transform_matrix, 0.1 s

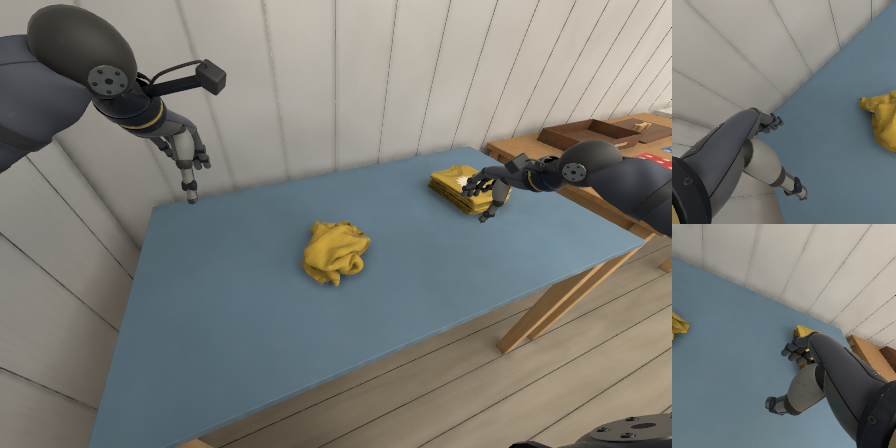R 530 -460 151, 17 17 -97, 98 -13 14, 70, tips 15 4 124, 21 90 126, 4 89 125, -13 90 121, -28 92 108. L 567 128 283, 0 0 -100, -100 0 0, 96, tips 15 12 123, 21 -106 124, 4 -106 125, -13 -107 122, -28 -104 102. Base. Head -13 41. Camera 132 -20 514, 73 -17 -66, -23 -97 0
right matrix: 0.104 0.981 0.165 0.530 0.976 -0.133 0.171 -0.460 0.190 0.144 -0.971 0.151; gripper: 0.070; thumb: 0.015 0.004 0.124; index: 0.021 0.090 0.126; middle: 0.004 0.089 0.125; ring: -0.013 0.090 0.121; little: -0.028 0.092 0.108
left matrix: 0.001 -1.000 -0.001 0.567 -1.000 -0.001 -0.001 0.128 0.001 0.001 -1.000 0.283; gripper: 0.096; thumb: 0.015 0.012 0.123; index: 0.021 -0.106 0.124; middle: 0.004 -0.106 0.125; ring: -0.013 -0.107 0.122; little: -0.028 -0.104 0.102
base: 0.000 0.000 0.000
head: -0.234 0.716

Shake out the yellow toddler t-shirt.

right matrix: 0.084 0.988 0.132 0.539 0.968 -0.112 0.225 -0.442 0.237 0.109 -0.965 0.128; thumb: 0.015 0.004 0.125; ring: -0.012 0.089 0.121; little: -0.028 0.092 0.109
left matrix: 0.001 -1.000 -0.001 0.568 -1.000 -0.001 0.000 0.128 0.000 0.001 -1.000 0.283
